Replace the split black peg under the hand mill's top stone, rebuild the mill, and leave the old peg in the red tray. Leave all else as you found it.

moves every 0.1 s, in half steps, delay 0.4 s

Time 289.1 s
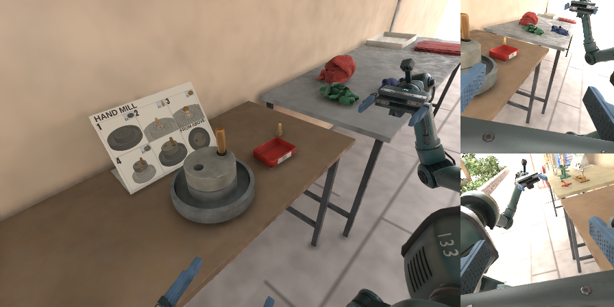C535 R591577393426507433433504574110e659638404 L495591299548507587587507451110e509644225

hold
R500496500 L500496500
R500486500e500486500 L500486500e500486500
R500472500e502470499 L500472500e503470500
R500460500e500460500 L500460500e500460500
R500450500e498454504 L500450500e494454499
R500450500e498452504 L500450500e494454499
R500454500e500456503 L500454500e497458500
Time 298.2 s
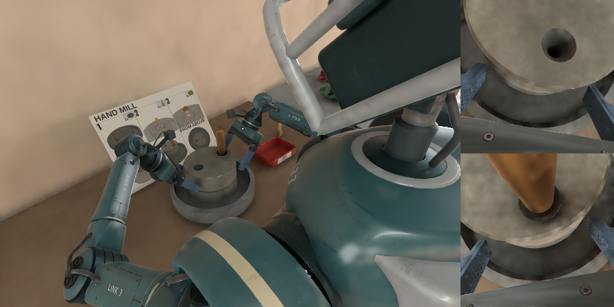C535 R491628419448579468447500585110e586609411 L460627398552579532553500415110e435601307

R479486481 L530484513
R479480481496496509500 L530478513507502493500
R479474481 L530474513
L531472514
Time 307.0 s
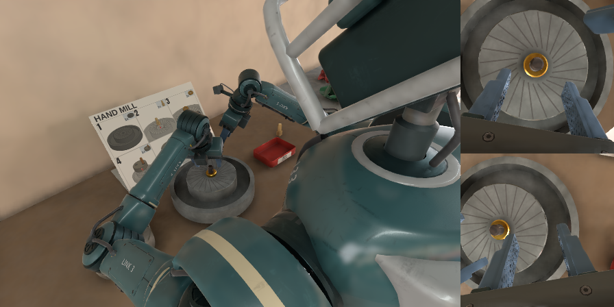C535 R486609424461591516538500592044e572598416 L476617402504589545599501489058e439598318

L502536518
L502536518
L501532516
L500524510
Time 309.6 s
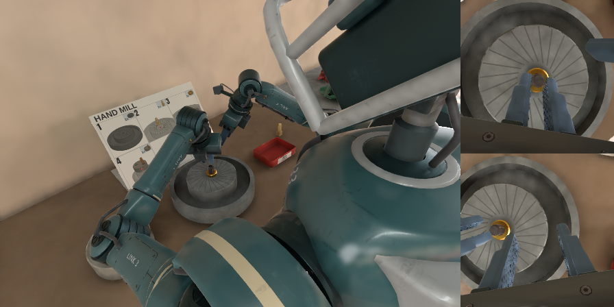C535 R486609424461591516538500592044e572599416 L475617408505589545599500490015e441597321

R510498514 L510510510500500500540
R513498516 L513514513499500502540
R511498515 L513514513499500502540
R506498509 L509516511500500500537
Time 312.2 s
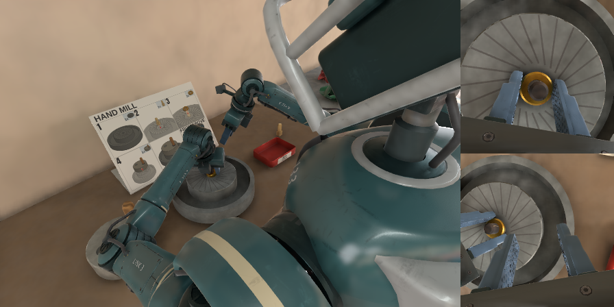C535 R488609425461591516538500592044e574599416 L477631410505589545599500489034e443602319

L496454492
R498502496 L490458483
R489508480 L473476465
R481516460 L460492446
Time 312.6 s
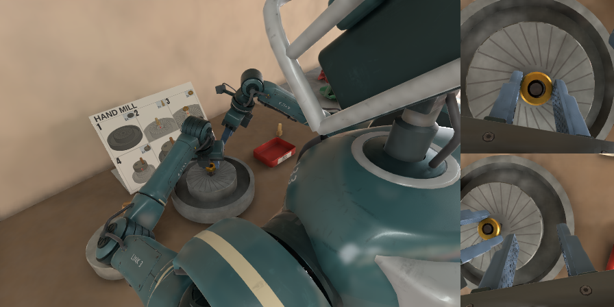C535 R488609425461591516538500592044e574599416 L477624410505589545599500489034e443599321

R473524440 L451502433
R467528431 L450506432e467516429
R470526438 L459508443
R478518454 L471506458
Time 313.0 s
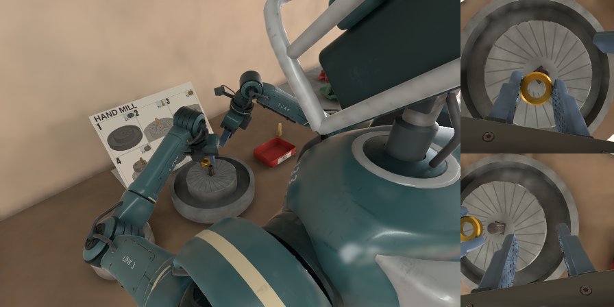C535 R486611422461591516538500592044e573599416 L473617404505589545599500489034e439596319

R490510476 L486502478
hold
R500500500
hold
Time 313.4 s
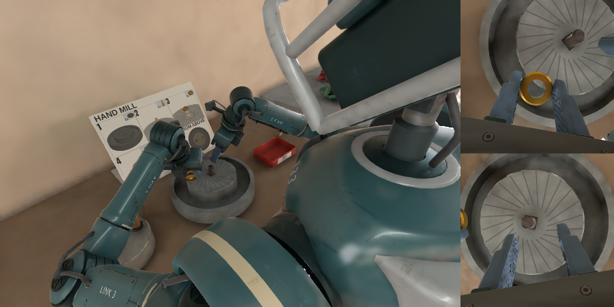C535 R480616409461591516538500592044e567603412 L463618391505589545599500489034e432599304

R498502499
R494512501
R491522503
R487530505
R485536504
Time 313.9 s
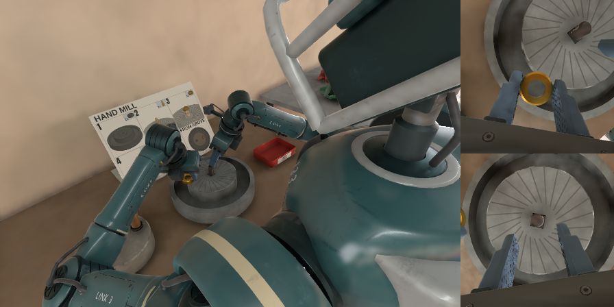C535 R479617407461591516538500592044e565604411 L462618389505589544599500489034e431599301

R484538506
R485536507
R488530507
R489522505
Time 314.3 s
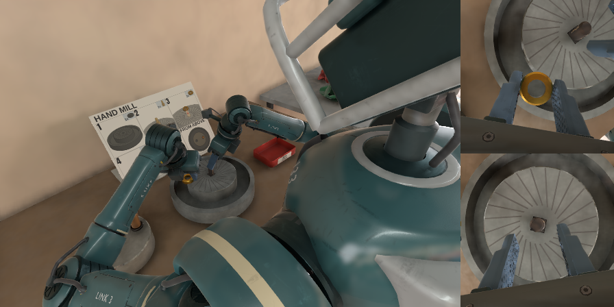C535 R477621407461591516538500592044e565605410 L462618389505589544599500489034e431599301

R493512503
hold
hold
R501500498500500500460
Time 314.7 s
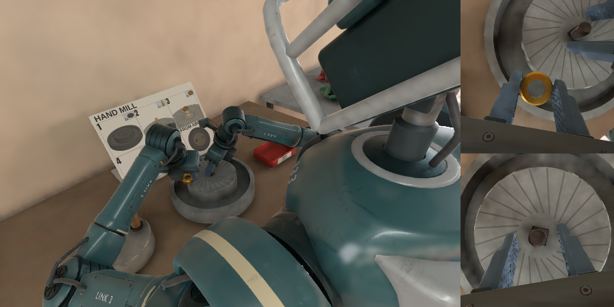C535 R474629409461591516538500592044e565607409 L462618389505589544599500489034e431599301

R501500498500500500460
R500500500500500500460
hold
hold
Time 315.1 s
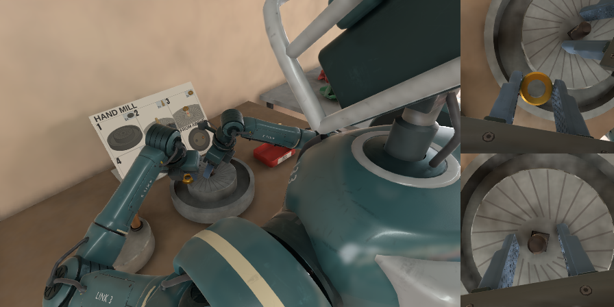C535 R473631409461591516538500592044e564608409 L462618389505589544599500489034e431599301

hold
hold
hold
R500478500
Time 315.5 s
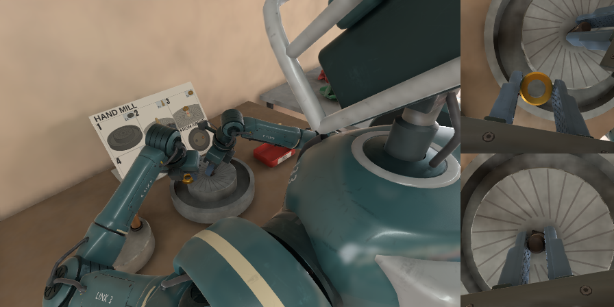C535 R473631409461591516538500592017e565608409 L462618389505589544599500489034e431599301

R502456501e488490504
R502446501e485484507
R507448505500502500500
R525458520500510500500
R546476539500518500500 L500500500
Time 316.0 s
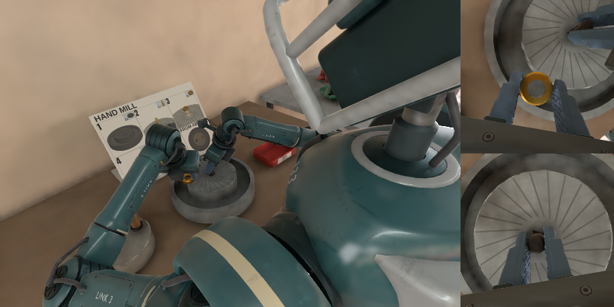C535 R473627409461591516538500592016e564607409 L462618389505589544599500489034e431599301

R566496555500526500500
R580512564500532500500
R585518568500532500500
R585520570500532500500
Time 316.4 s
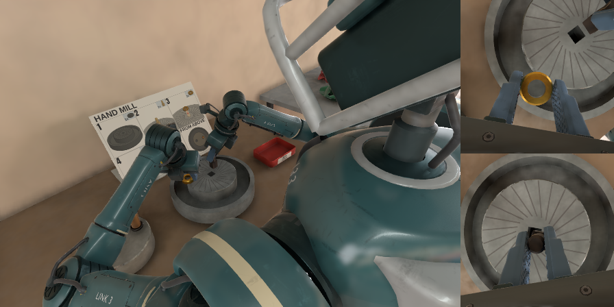C535 R477617412462590518543500590016e563603411 L462618389505589544599500489034e431599302

R585520570500534500500e572508498
R586520569500534500500
R586518569499534497500
R586518569499534497500
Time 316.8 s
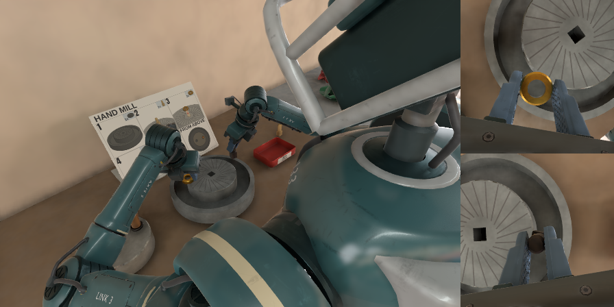C535 R495620427466590527563500578016e578604414 L462618389505589544599500489034e431599301

R586520569500532500500
R583518567500532500500
R576516559500530500500
R563514550501524498500
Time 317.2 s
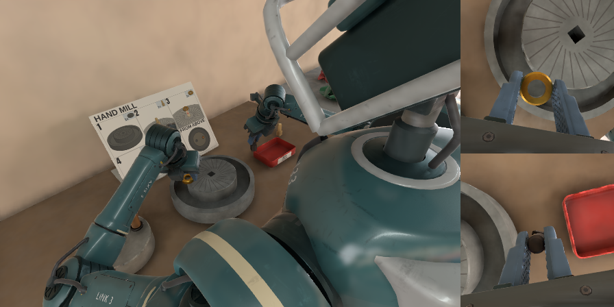C535 R514624442475591534581500559016e594605413 L462618389505589544599500489034e431599302

R536508529501514498500
R512502508
hold
hold
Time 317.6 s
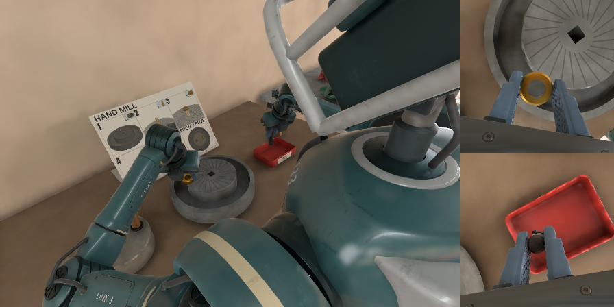C535 R530628455482591538591501541016e607602412 L462618389505589544599500489034e431599302

R498512499
R497526501
R499538502
R499544502
R498546499
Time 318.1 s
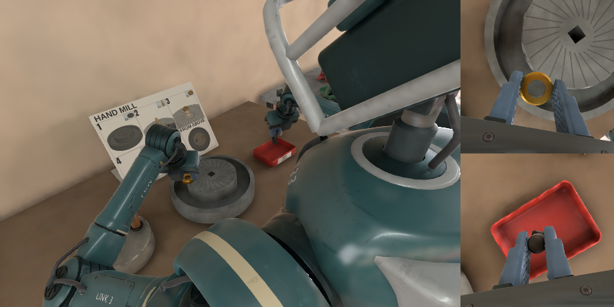C535 R534629458485591540594500535016e609602411 L462618389505589544599500489034e431599302

R498542499
R500534500
R500526500
R500514500
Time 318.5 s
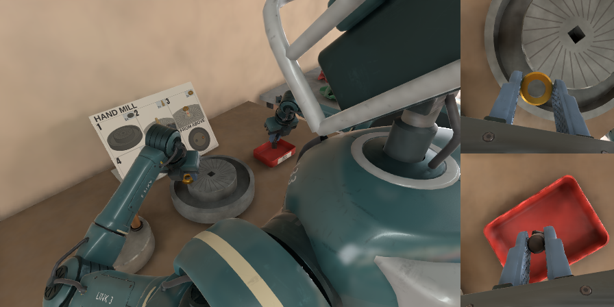C535 R534636459485591540594500535016e610604410 L462618389505589544599500489034e431599302

hold
hold
R500500500500500500527
hold
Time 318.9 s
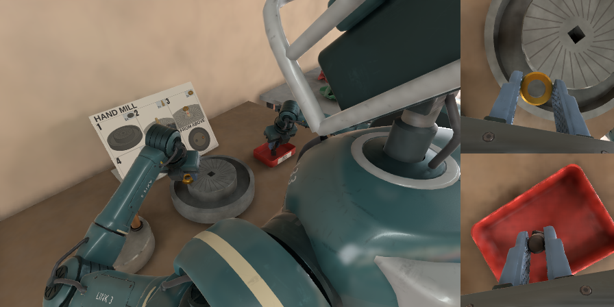C535 R534644459485591540594500535016e610606408 L462618389505589544599500489034e431599302

hold
hold
hold
hold
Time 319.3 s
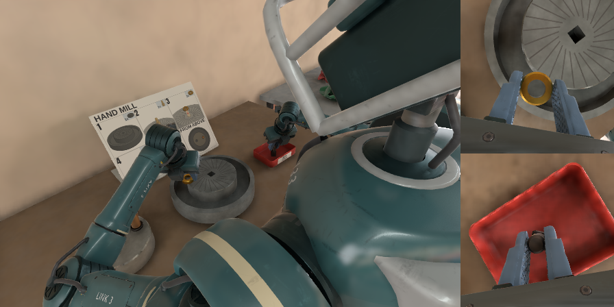C535 R534645459485591540594500535021e610606408 L462618389505589544599500489034e431599302

R501496498
R502480497
R502460497
R504444498500502500500
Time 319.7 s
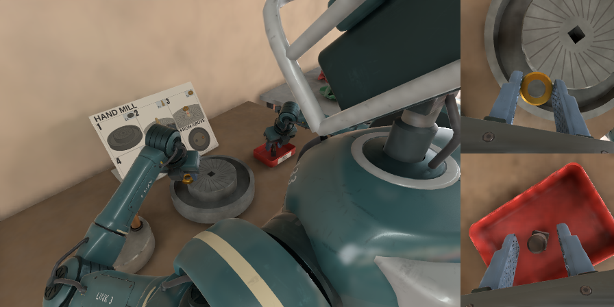C535 R534645459485591540594500535043e610606408 L462618389505589544599500489034e431599302

R507438507500506500500
R514450539502516501500
R519470571502526501500
R522486588502530501500
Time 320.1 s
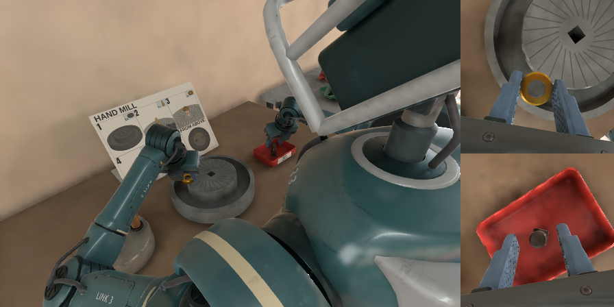C535 R534639458485591540594500535043e611605409 L462618389505589544599500489034e431599302

R526494593502532501500
R529498592503532499500
R528500587503530499500
R522502566503524499500
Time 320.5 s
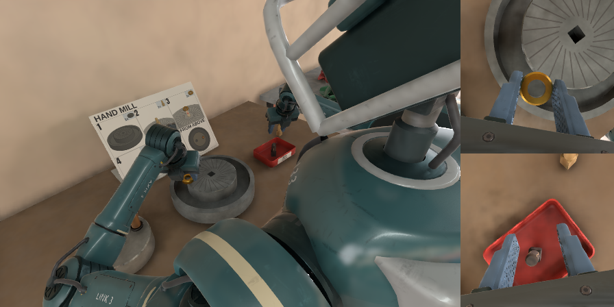C535 R538629469491590542598500521043e608601412 L462618389505589544599500489034e431599302

R516502545503516499500
R509500523
R502500508502502501500
hold
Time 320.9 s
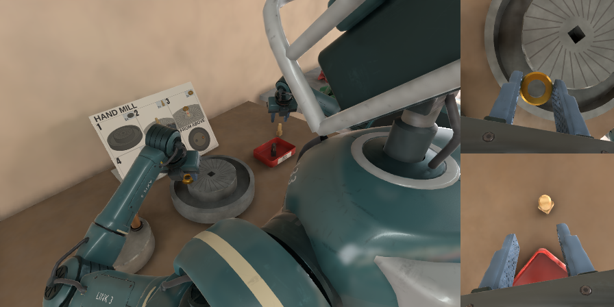C535 R544629488501590544600500498043e599599416 L462618389505589544599500489034e431599302

hold
R502514504500502500500
R506528509498502499500
R507540512498502499500
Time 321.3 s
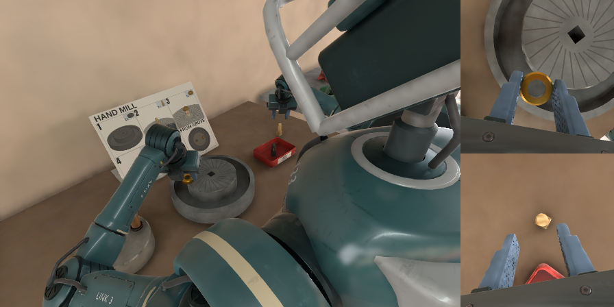C535 R545629492503589545600501492043e596597417 L462618389505589544599500489034e431599302

R507542515500504500500
R506544516
R504542519
R500536517
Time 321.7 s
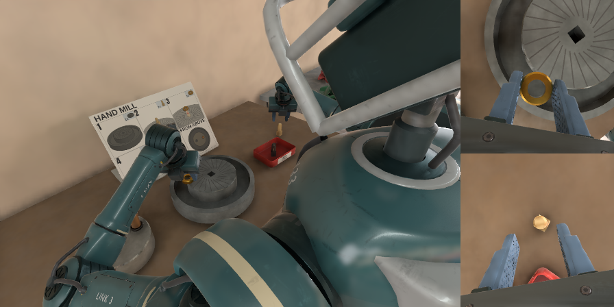C535 R546633494504590544600500491043e596598417 L462618389505589544599500489034e431599302

R501526513
R500514507
R501504503
hold
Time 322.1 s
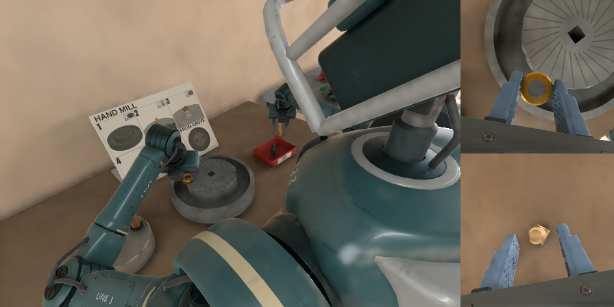C535 R547643498504590544599500490043e593600416 L462618389505589544599500489034e431599302

R500498500500500500460
R500500500498500499460
R500500500500500500460
hold
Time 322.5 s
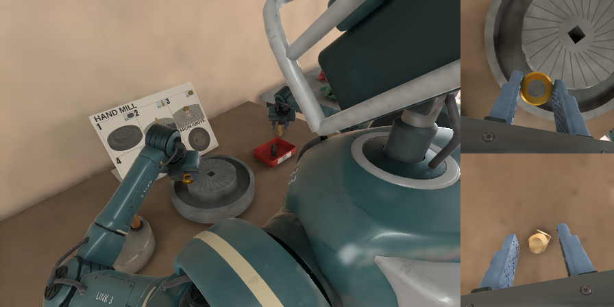C535 R547646499504590544599500490043e591600416 L462618389505589544599500489034e431599302

hold
hold
hold
hold
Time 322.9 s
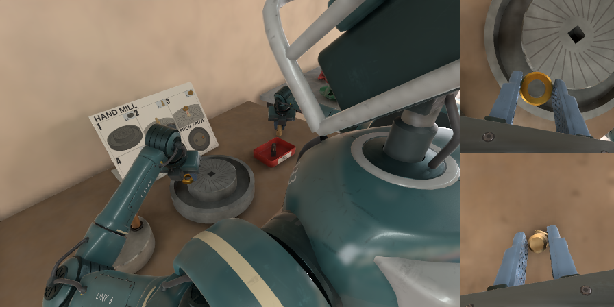C535 R547646499504590544599500490019e591600416 L462618389505589544599500489034e431599302

R493484493500492500500
R485466483500484500500
R476448471498476499500
R467440463498470499500
R457444453500466500500
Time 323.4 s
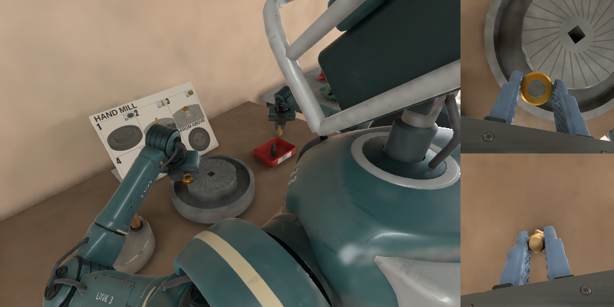C535 R547646499504590544599500490016e591600416 L462618389505589544599500489034e431599302

R450452442500464500500
R441462430498464499500
R436470427498466499500
R433472425500466500500
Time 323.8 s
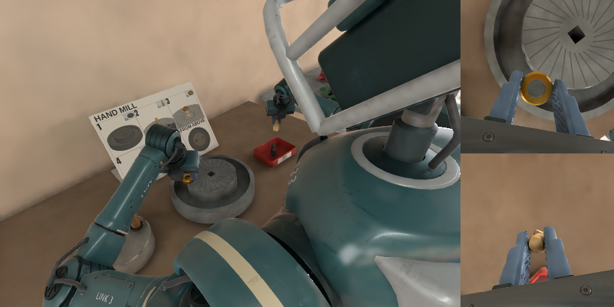C535 R541634492496590544599500511016e596598416 L462618389505589544599500489034e431599302

R434474423499464502500
R437474423499464502500
R437476423498464499500
R434480423498466499500
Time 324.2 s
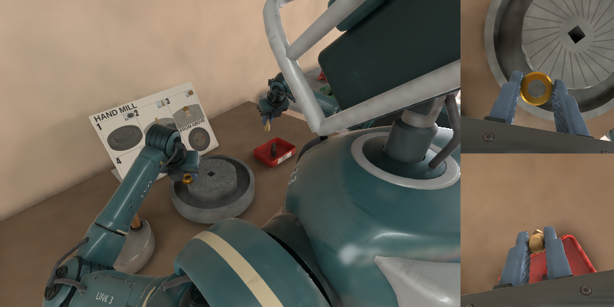C535 R527625477485590541593499537016e597598416 L462618389505589544599500489034e431599302

R435484424500466500500
R438488424499464502500
R438490424499464502500e459510496
R438492424500466500500
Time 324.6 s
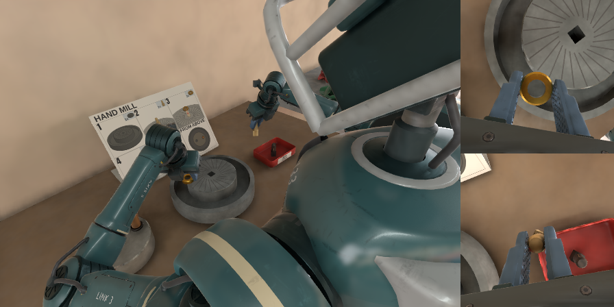C535 R515620461475590536581499558016e594598417 L462618389505589544599500489034e431599302

R438496424500466500500
R438498424498464499500
R438498424500464500500
R439500422499466502500
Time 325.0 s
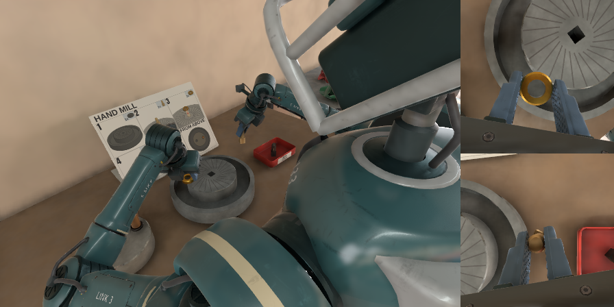C535 R499617442465590527560500580016e586600417 L462618389505589544599500489034e431599302

R441502423499466502500
R443502427500466500500
R450506434500470500500
R469520460499482502500
